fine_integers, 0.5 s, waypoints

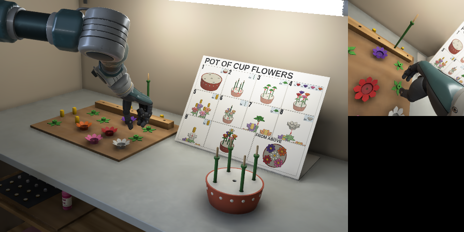R 460 -436 61, 0 0 -100, 87 -49 0, 26, tips 15 27 124, 24 67 125, 6 68 125, -10 40 66, -22 39 59. Base. Camera -699 -898 543, 90 26 -34, 29 -96 3
46026,-43603,6072,27125,15807,-87,2561,1504,2666,12435,2364,6683,12533,604,6772,12549,-984,4019,6565,-2159,3893,5921,0,0,0

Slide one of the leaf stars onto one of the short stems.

45773,-43653,2608,27117,15822,-82,2520,1524,2687,12381,2366,6677,12535,602,6779,12546,-986,4020,6539,-2114,3896,5842,0,4,0
